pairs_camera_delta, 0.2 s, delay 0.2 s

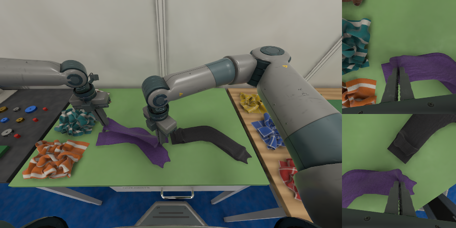R -41 112 543, 0 67 74, 69 54 -49, 3. L -318 40 608, 0 66 75, 99 -8 8, 5. Base. Head 0 48. Camera 1371, 0 -67 -75

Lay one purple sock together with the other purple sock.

R: position x=-7 y=+32 z=+6 rotation rx=+0.0 ry=-0.2 rz=+0.0 grip=-3 | L: position x=-7 y=+32 z=+6 rotation rx=+0.0 ry=+0.0 rz=+0.1 grip=+2 | base forward=+0 left=+0 turn_left=+0.0
